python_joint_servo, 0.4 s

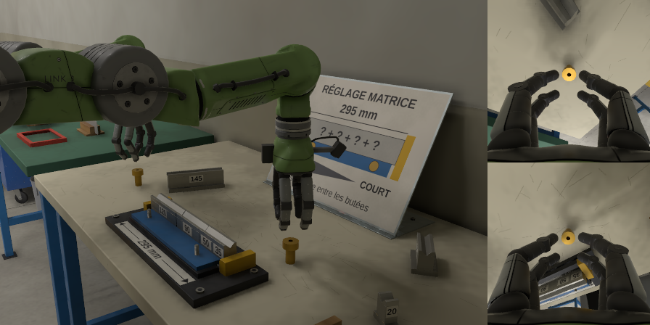R joints -6 15 58 21 142 115 -93, 604 -147 90, 0 0 -100, -50 -87 0, 30, tips 18 -23 147, 18 22 147, -18 22 147, -18 -23 147. L joints 25 11 58 28 40 -119 44, 543 416 89, 0 0 -100, -87 -49 0, 30, tips 19 23 147, 18 -23 146, -18 -23 146, -18 23 146. Torso joints 798. Base. Camera 80 -773 441, 53 79 -29, 83 -56 -1
right.servo_j([-0.096, 0.263, 1.010, 0.372, 2.475, 2.007, -1.622])
right.gripper.move(0.030)
right.move_thumb(0.018, -0.023, 0.147)
right.move_index(0.018, 0.022, 0.147)
right.move_middle(-0.018, 0.022, 0.147)
right.move_ring(-0.018, -0.023, 0.147)
left.servo_j([0.442, 0.192, 1.010, 0.486, 0.703, -2.079, 0.772])
left.gripper.move(0.030)
left.move_thumb(0.019, 0.023, 0.147)
left.move_index(0.018, -0.023, 0.146)
left.move_middle(-0.018, -0.023, 0.146)
left.move_ring(-0.018, 0.023, 0.146)
torso.move(0.798)
base.move(0.000, 0.000, 0.000)

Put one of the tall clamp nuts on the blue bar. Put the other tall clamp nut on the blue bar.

right.servo_j([-0.099, 0.281, 0.935, 0.382, 2.510, 1.940, -1.585])
right.gripper.move(0.019)
right.move_thumb(0.018, -0.018, 0.147)
right.move_index(0.018, 0.017, 0.147)
right.move_middle(-0.018, 0.016, 0.147)
right.move_ring(-0.018, -0.018, 0.147)
left.servo_j([0.440, 0.202, 0.948, 0.491, 0.666, -2.010, 0.736])
left.gripper.move(0.019)
left.move_thumb(0.019, 0.017, 0.147)
left.move_index(0.018, -0.019, 0.146)
left.move_middle(-0.018, -0.019, 0.146)
left.move_ring(-0.018, 0.019, 0.146)
